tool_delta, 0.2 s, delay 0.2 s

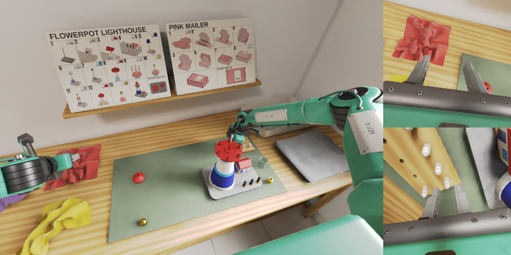R 198 698 581, -26 96 0, -1 0 -100, 26. L -456 506 359, -25 67 70, 94 0 34, 61. Base. Head -15 44. Camera 1553, 0 69 72, 100 0 0

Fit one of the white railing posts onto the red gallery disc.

R499500517 L500500500 B500500500
